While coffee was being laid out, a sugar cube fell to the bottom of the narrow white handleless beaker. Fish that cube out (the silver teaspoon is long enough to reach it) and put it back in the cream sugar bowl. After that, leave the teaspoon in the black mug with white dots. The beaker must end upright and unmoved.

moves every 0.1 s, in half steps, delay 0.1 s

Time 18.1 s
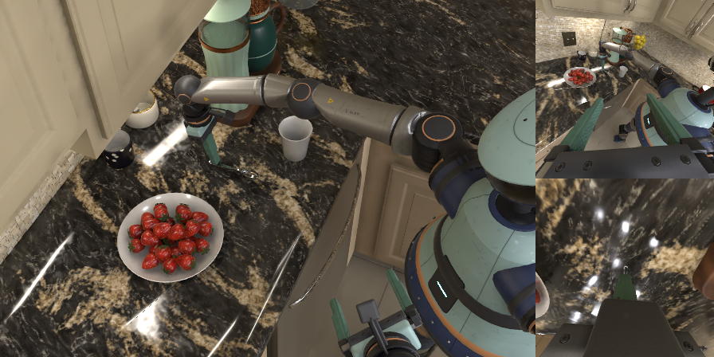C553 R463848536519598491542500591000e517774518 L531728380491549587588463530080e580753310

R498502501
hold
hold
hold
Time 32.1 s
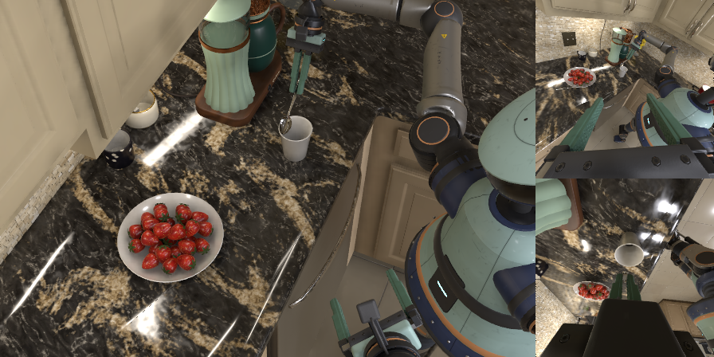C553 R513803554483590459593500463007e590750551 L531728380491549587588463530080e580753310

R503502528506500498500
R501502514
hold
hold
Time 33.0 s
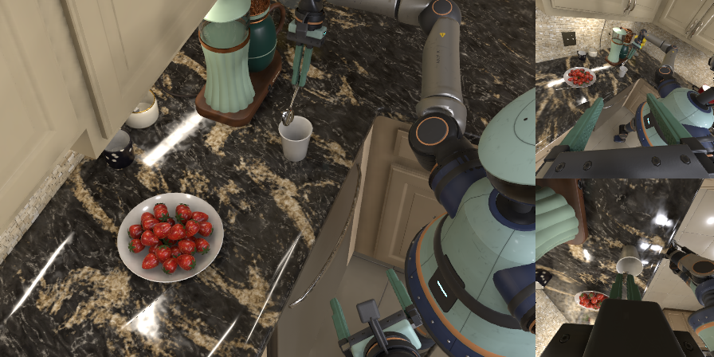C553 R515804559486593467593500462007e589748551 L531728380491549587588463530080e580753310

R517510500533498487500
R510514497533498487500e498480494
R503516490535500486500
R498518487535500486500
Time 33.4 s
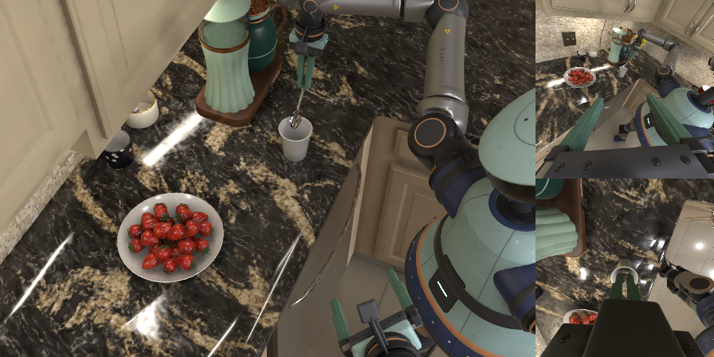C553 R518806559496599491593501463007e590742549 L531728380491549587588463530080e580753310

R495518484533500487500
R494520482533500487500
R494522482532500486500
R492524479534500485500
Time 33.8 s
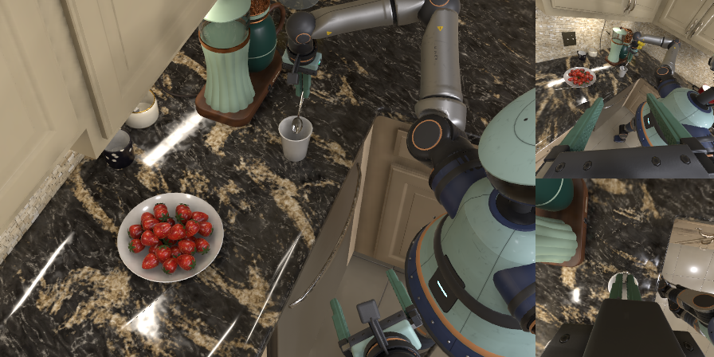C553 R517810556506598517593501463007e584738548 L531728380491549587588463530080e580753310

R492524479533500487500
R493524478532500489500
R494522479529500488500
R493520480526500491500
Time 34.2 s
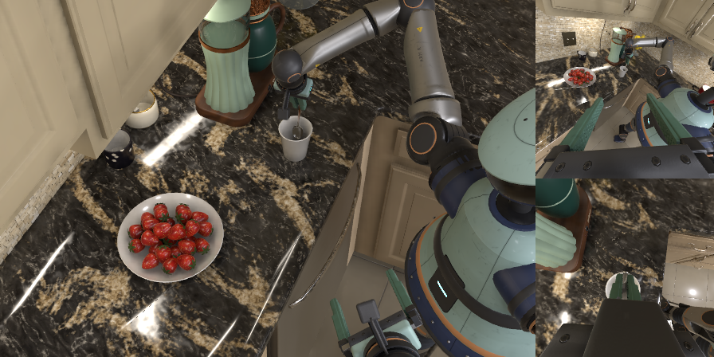C553 R515815551515590541593501464007e571739548 L531728380491549587588463530080e580753310

R494520482521500492500
R496520485517500492500
R498520491512500496500
R498518497
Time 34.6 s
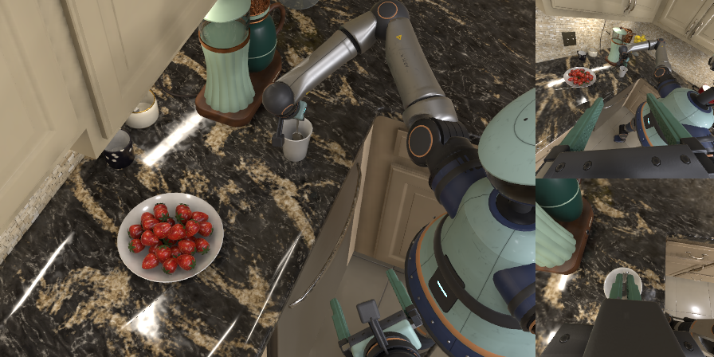C553 R514819547521581555593501464007e559748548 L531728380491549587588463530080e580753310

R499516498502500499500
R500510500
hold
R500502500
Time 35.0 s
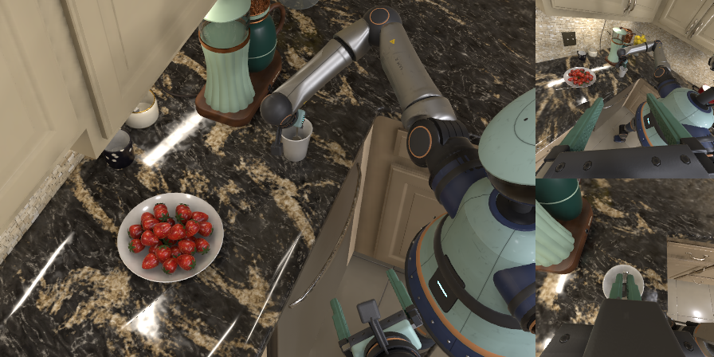C553 R514823547522579558593501464007e557751548 L531728380491549587588463530080e580753310

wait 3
R500502500
R500504500
R500504500
R500504500
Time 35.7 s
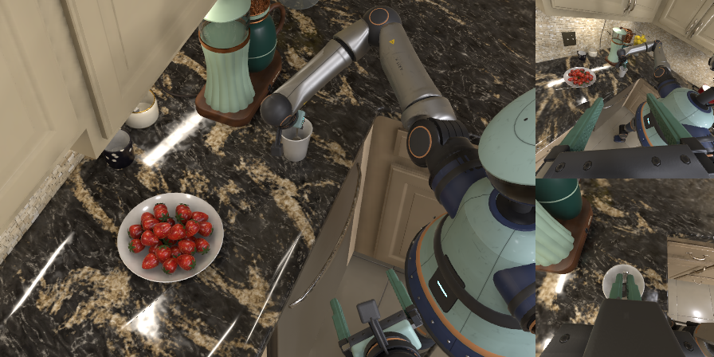C553 R514823547522579557593501464007e557751548 L531728380491549587588463530080e580753310

R500500500
hold
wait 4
R498498494
R497496490498502501500
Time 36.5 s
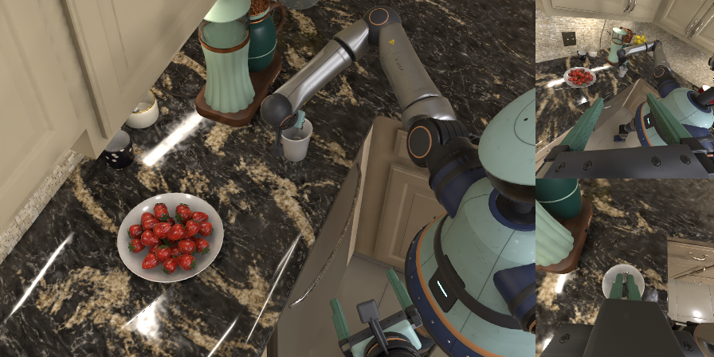C553 R514823547522579557593501464007e557752548 L531728380491549587588463530080e580753310

R496496485
R496498485
R494500485
R495500486
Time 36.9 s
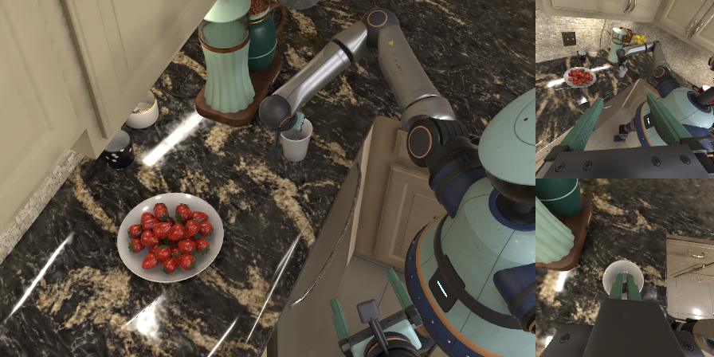C553 R513823544522580557593501463007e555754548 L531728380491549587588463530080e580753310

R496500488
R497500490
R497500492
R496500495
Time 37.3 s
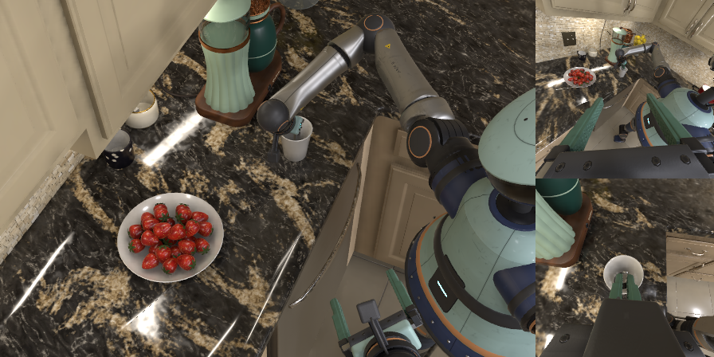C553 R512823541522579557593501463007e554756548 L531728380491549587588463530080e580753310

R498500497
hold
R501498502
R502496506
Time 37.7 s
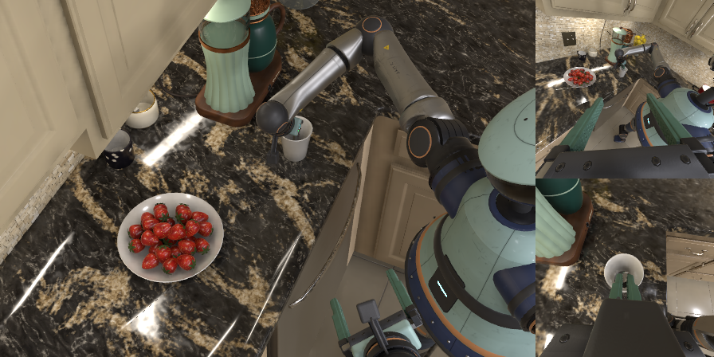C553 R511823541522579557593501463007e554758548 L531728380491549587588463530080e580753310

R501488504
R500482500
R498488494
R498496491
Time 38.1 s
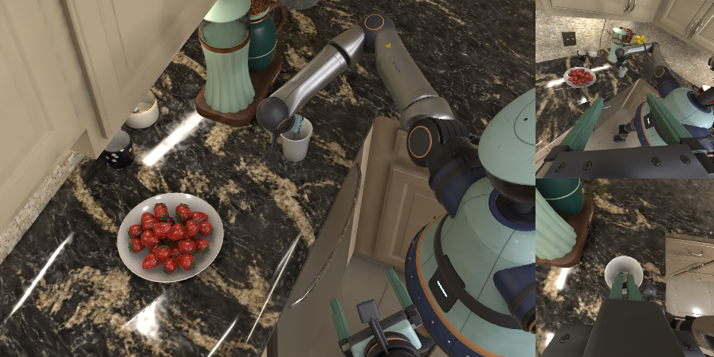C553 R512820541522579557593501463007e554756548 L531728380491549587588463530080e580753310

R498502494
R499504498
hold
R501502502
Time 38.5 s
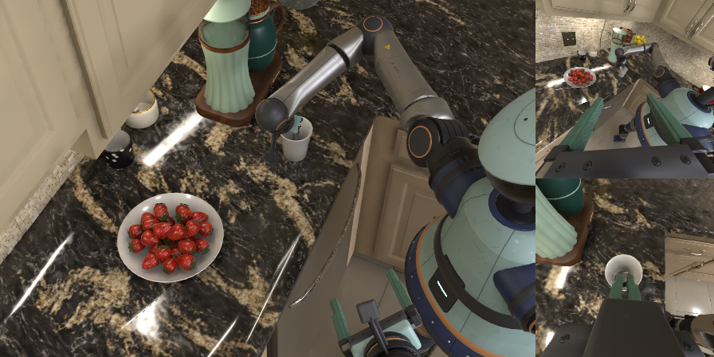C553 R511820540522579557593501463007e554757548 L531728380491549587588463530080e580753310

R501500504
R502502506
R502502506
R502502503
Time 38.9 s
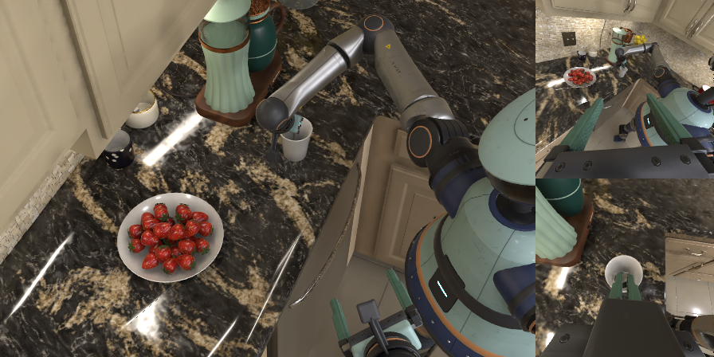C553 R511821541522579557593501463007e554756548 L531728380491549587588463530080e580753310

R501502502
R501502502
R499502498
R498500497
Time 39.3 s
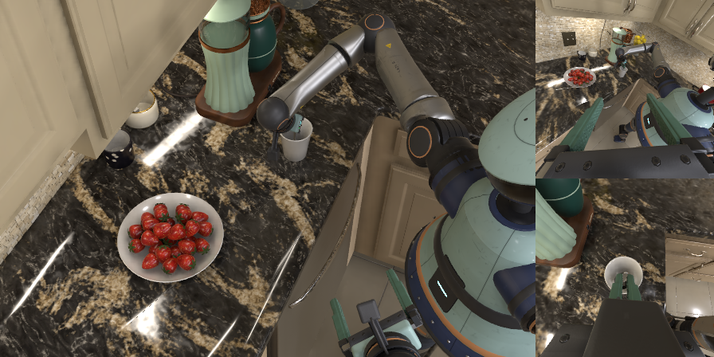C553 R512821542522579557593501463007e555756548 L531728380491549587588463530080e580753310

R498498494
R498498494
R498498497
R500494500
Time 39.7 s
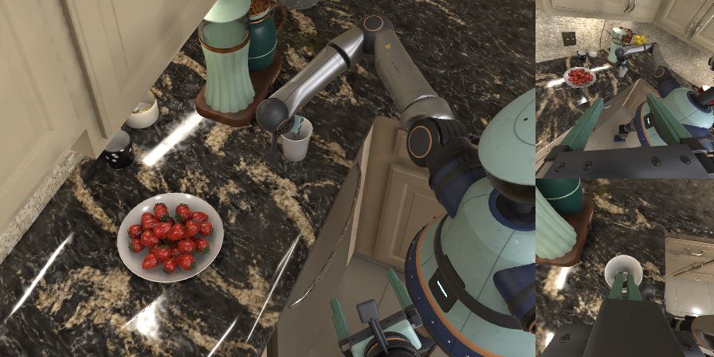C553 R511821541522579557593501463007e554757548 L531728380491549587588463530080e580753310

R502492503
R503490508497500500500
R505494514490500503500
R507498520483500508500
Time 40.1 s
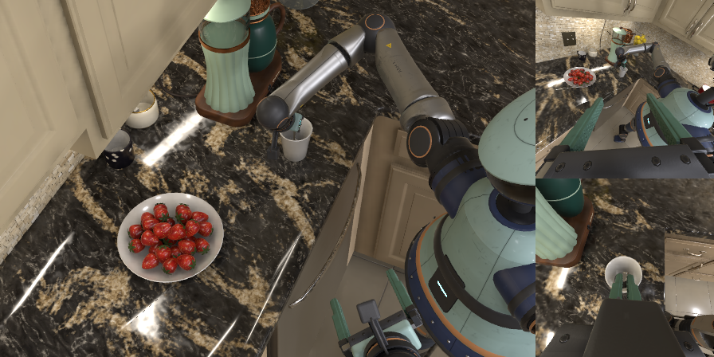C553 R512819541522580556593501463007e555755548 L531728380491549587588463530080e580753310

R508502521479500508500
R508504521474500509500
R508504521474500509500
R508502524476500511500
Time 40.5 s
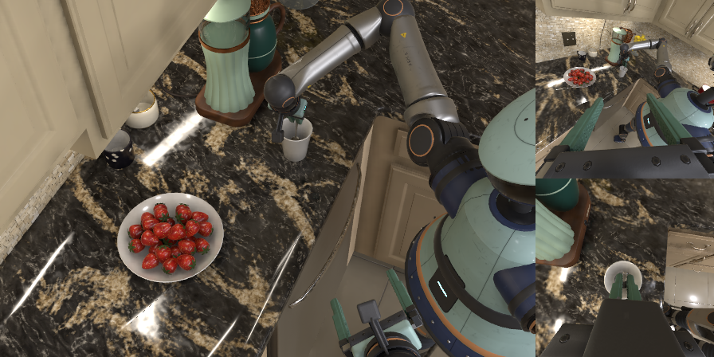C553 R514820546516590541593500463007e567741548 L531728380491549587588463530080e580753310

R508502524476500511500
R507502522476500511500
R507502522476500511500
R507502522474500509500
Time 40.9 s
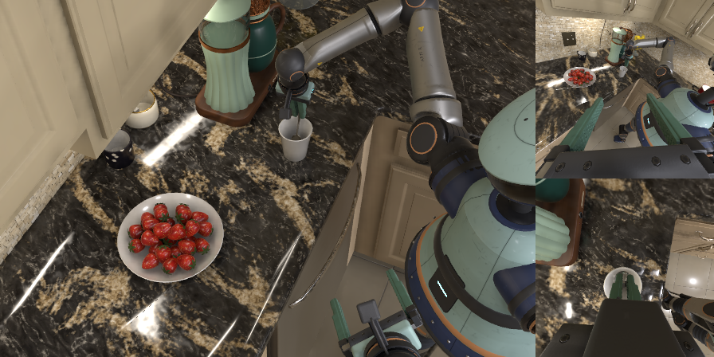C553 R515820551509596526593501463007e575738548 L531728380491549587588463530080e580753310

R507502520477500510500
R506500515483500508500
R504500509
R500500503497500500500
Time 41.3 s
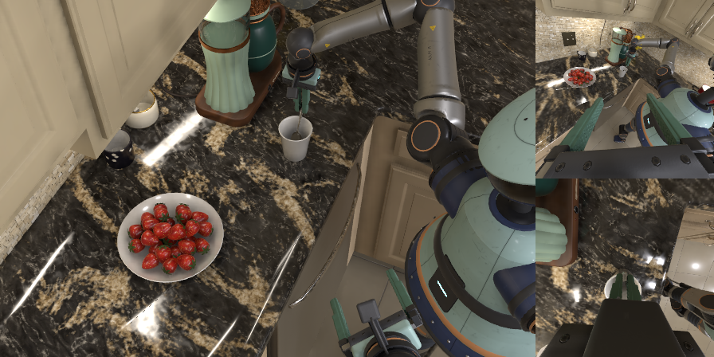C553 R517821555502600508593501463007e583738548 L531728380491549587588463530080e580753310

hold
R500500500500500500500
hold
R499498496506500498500
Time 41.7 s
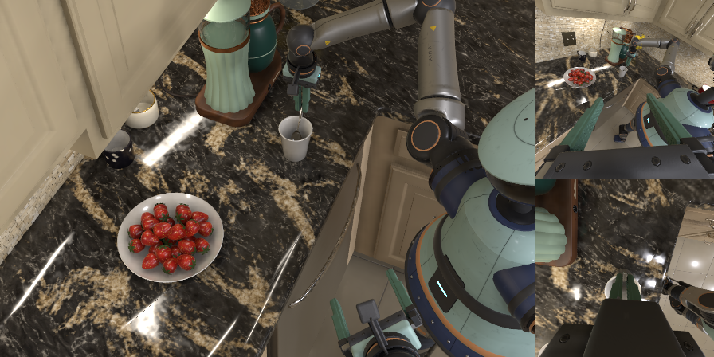C553 R517821555503600508593500463007e583738548 L531728380491549587588463530080e580753310

R497498490512500496500
R494496485515500494500
R495494484518500491500
R494496482521500492500
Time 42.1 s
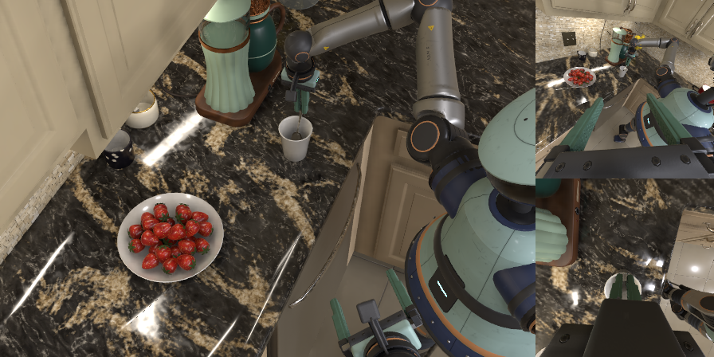C553 R516820554505599515593501463007e580737547 L531728380491549587588463530080e580753310

R494496482521500492500
R493496480521500492500
R494498482521500492500
R494502482520500493500
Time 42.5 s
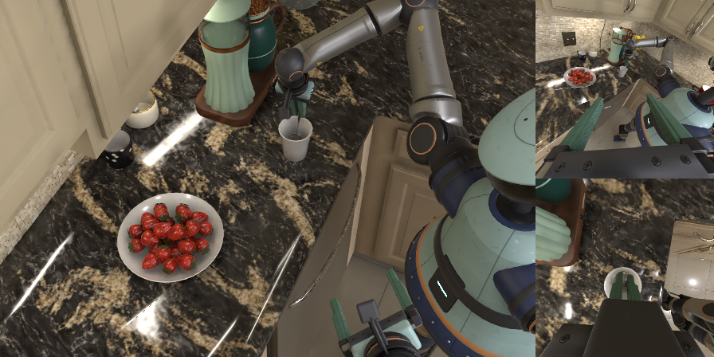C553 R515819550512594531593501463007e573737547 L531728380491549587588463530080e580753310

R494504482520500493500
R492504483518500491500
R492506483518500491500
R495508486515500494500
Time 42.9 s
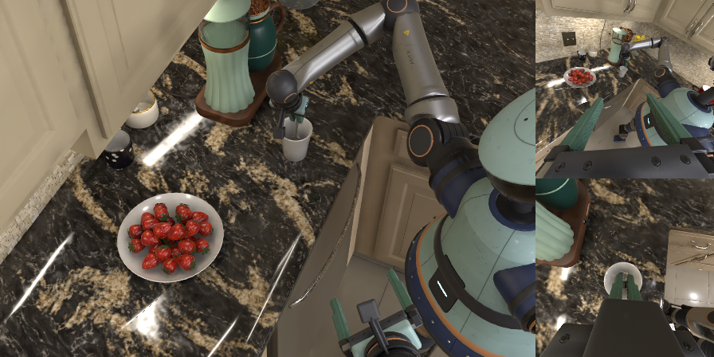C553 R513820546517588544593501463007e563742548 L531728380491549587588463530080e580753310

R497510490512500496500
R498510494
R500512497
R500508500
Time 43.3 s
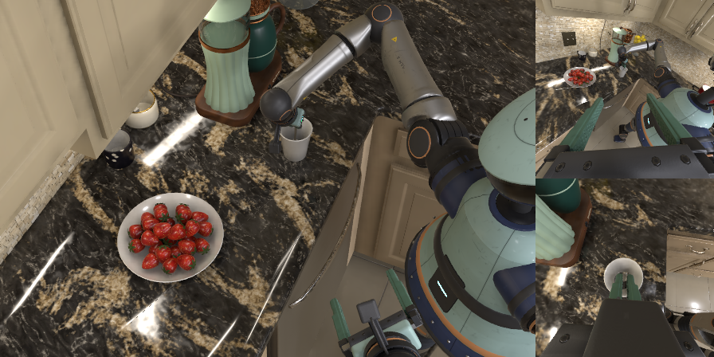C553 R512822543520583552593501463007e558749548 L531728380491549587588463530080e580753310

hold
hold
R500500500502500499500
hold
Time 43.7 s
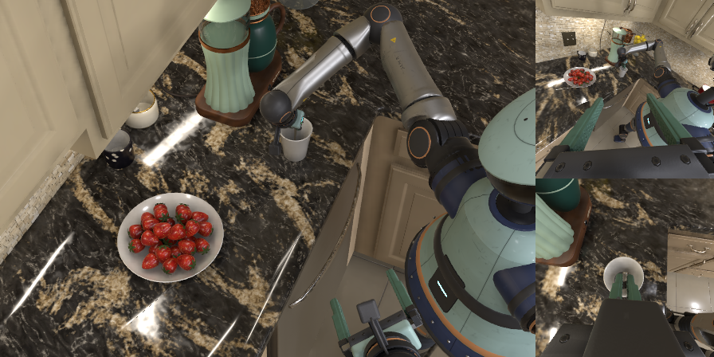C553 R512823543520583552593501463007e557749548 L531728380491549587588463530080e580753310

hold
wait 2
R500502500
R500504500
R500506500
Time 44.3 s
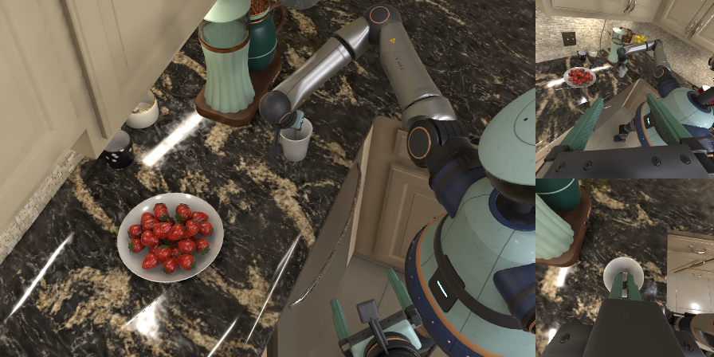C553 R512823543520583552593500463007e557750548 L531728380491549587588463530080e580753310

hold
R500500500
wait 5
R499498496
R497496492
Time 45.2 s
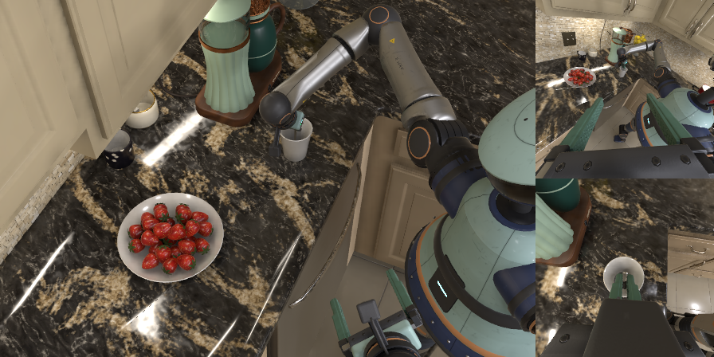C553 R512823543520583552593501463007e557750548 L531728380491549587588463530080e580753310

R496496491
R497498492
R498500494
R498500494
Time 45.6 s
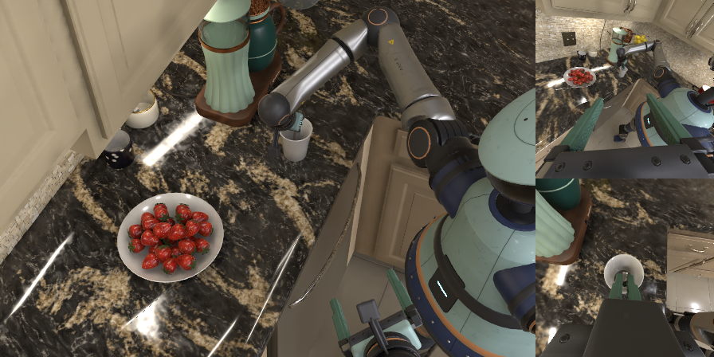C553 R512823542520583552593500463007e556751548 L531728380491549587588463530080e580753310

R497500492
hold
R498500497
hold
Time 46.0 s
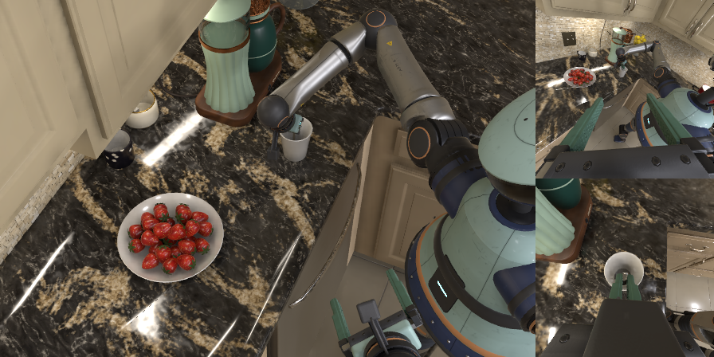C553 R511823540521583553593500463007e555753548 L531728380491549587588463530080e580753310

R500498503
R502496506
R502488503
R500482500
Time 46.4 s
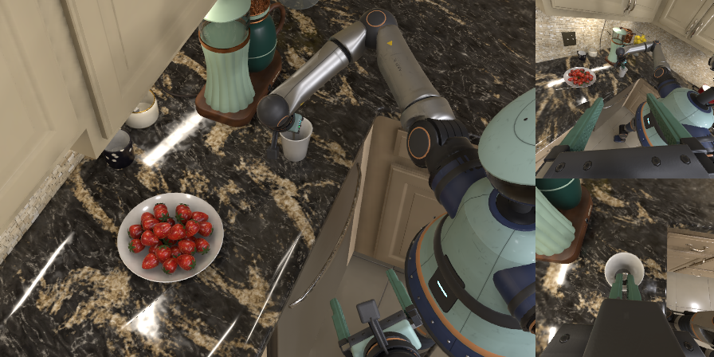C553 R511822541520583552593500463007e555752548 L531728380491549587588463530080e580753310

R498488494
R498496491
R498502494
R499504498
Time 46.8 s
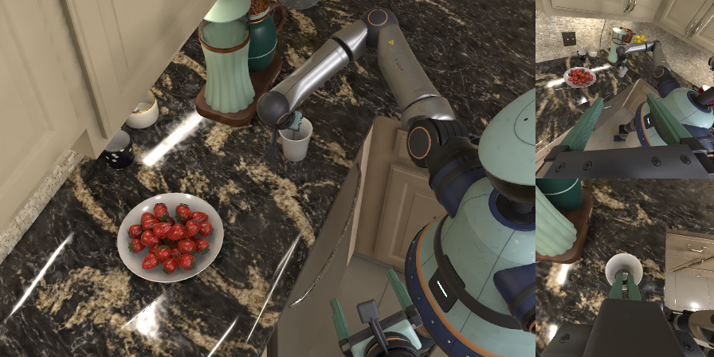C553 R511820540520583552593501463007e555752548 L531728380491549587588463530080e580753310

hold
R501502502
R501502504
R501500504
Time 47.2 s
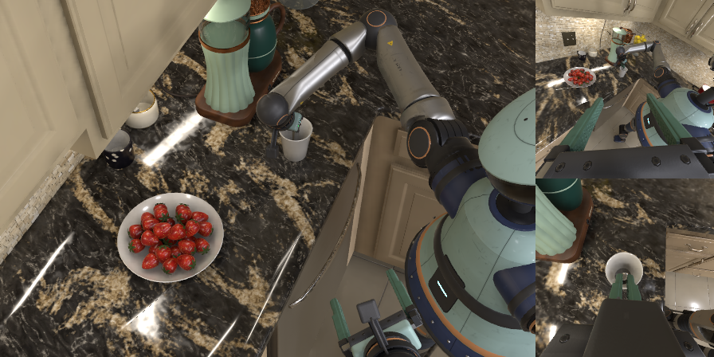C553 R511820540520583552593501463007e555753548 L531728380491549587588463530080e580753310

R502502506
hold
R502502503
R501502502
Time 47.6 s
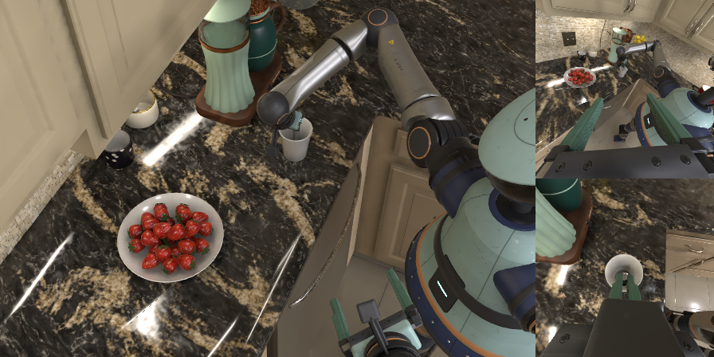C553 R511821541521583553593500463007e556752548 L531728380491549587588463530080e580753310

R499502498
R498500497
R498500494
R498500494
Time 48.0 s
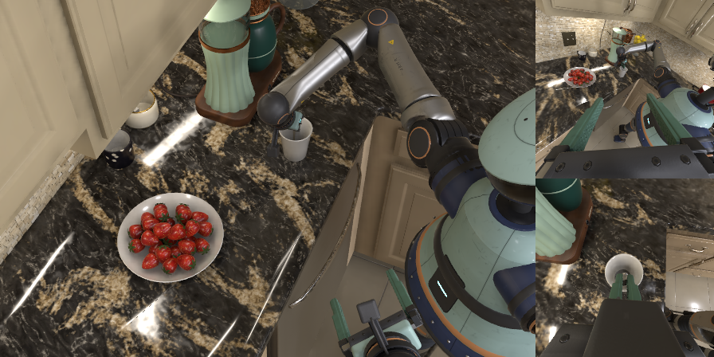C553 R511821541520583552593500463007e556752548 L531728380491549587588463530080e580753310

R499496496
R500494500
R501490504
R503490508497500500500
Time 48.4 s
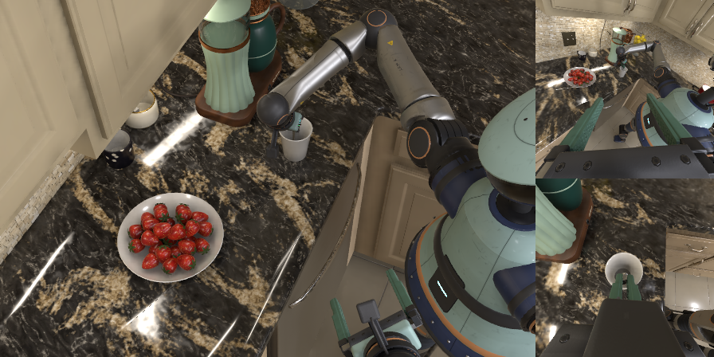C553 R511820540520583552593501463007e555752548 L531728380491549587588463530080e580753310

R505494514490500503500
R507498520482500509500
R508502521477500510500
R508504521474500509500
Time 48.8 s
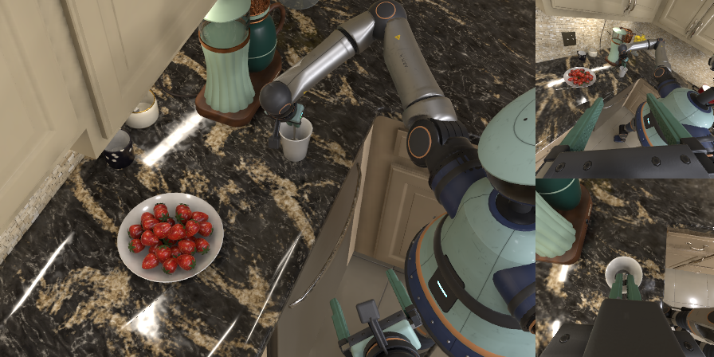C553 R512819543517588544593501463007e563742548 L531728380491549587588463530080e580753310

R507504522474500509500
R508502524476500511500
R508502524476500511500
R507502522476500511500
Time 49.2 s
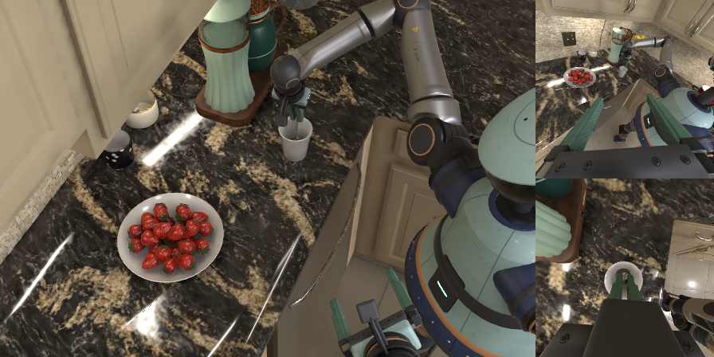C553 R514820548511595529593500463007e572737547 L531728380491549587588463530080e580753310

R507502522476500511500
R507502522476500511500
R507500520479500508500
R506500515482500506500
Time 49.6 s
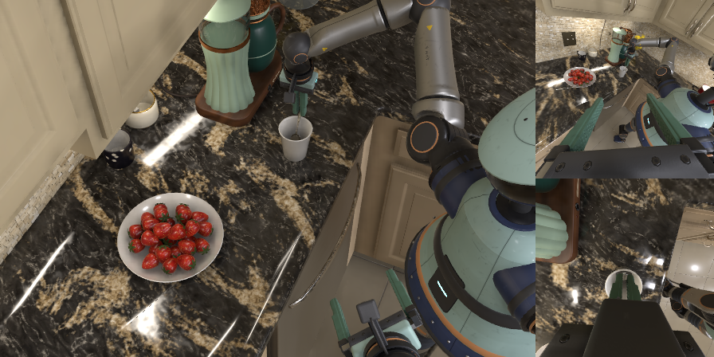C553 R516821553503599510593501463007e581737547 L531728380491549587588463530080e580753310

R504500509
hold
R500500500500500500500
hold
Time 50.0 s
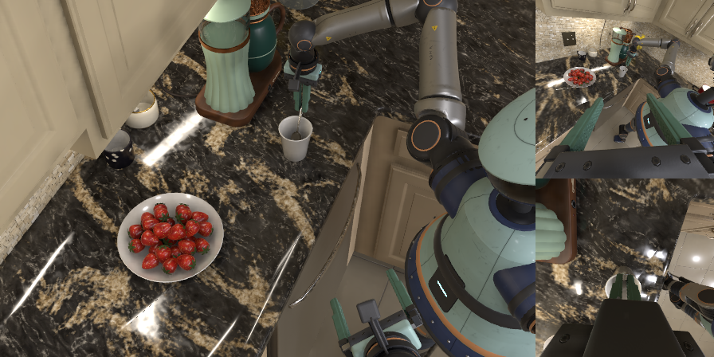C553 R517821555500600502593500463007e584738548 L531728380491549587588463530080e580753310

hold
R498500494506500498500
R496498488512500496500
R495496484518500494500
R495496484520500493500
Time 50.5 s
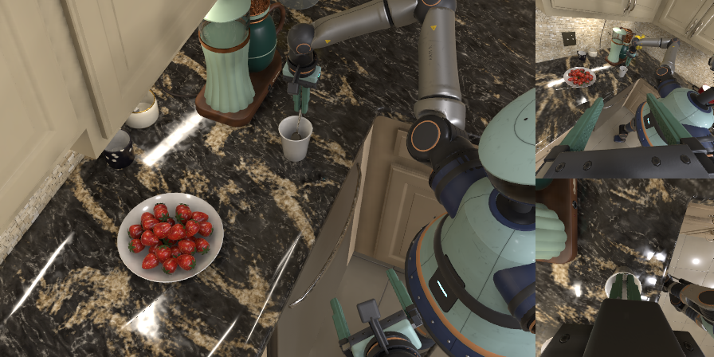C553 R516820553502600508593501463007e581736547 L531728380491549587588463530080e580753310

R495496484521500492500
R492496483521500492500
R494498482520500493500
R494500482520500493500
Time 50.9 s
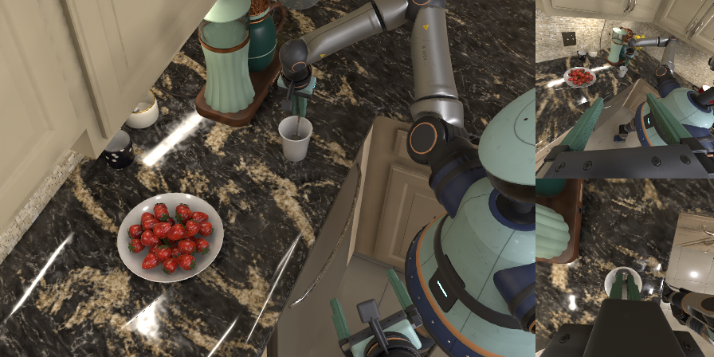C553 R515820550508597522593501463007e576735547 L531728380491549587588463530080e580753310

R494502482518500491500
R494504482518500491500
R492506483520500493500
R494506485520500493500
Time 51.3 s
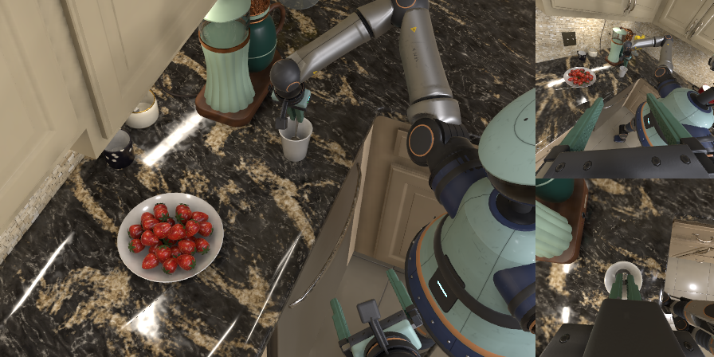C553 R513820546514592538593501463007e565739547 L531728380491549587588463530080e580753310

R496508485517500492500
R495508486514500495500
R496508491508500497500
R497508492
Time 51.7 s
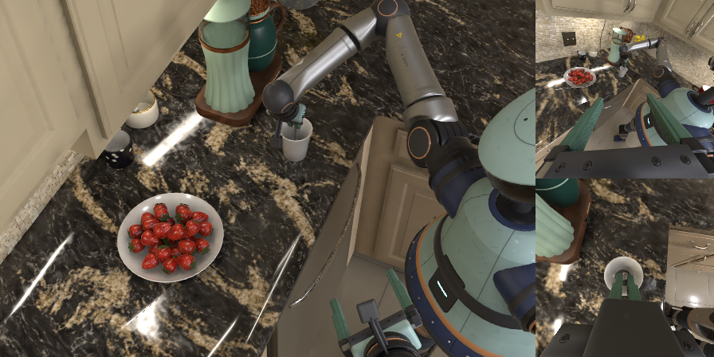C553 R512821543518586547593501463007e559744547 L531728380491549587588463530080e580753310

R498504494
R498502494
R498500494
R498500494
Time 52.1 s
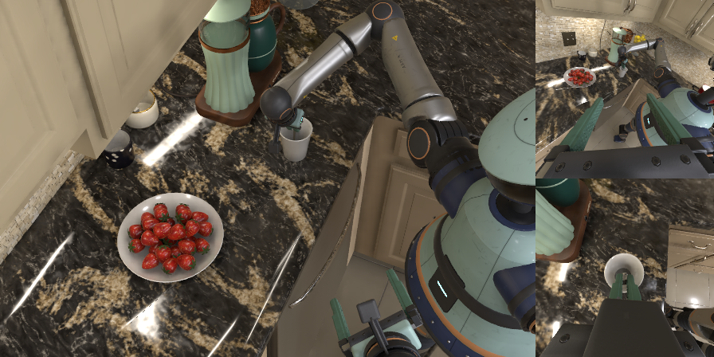C553 R511822541518586548593501463007e558747547 L531728380491549587588463530080e580753310

hold
hold
R501498502
R501496504
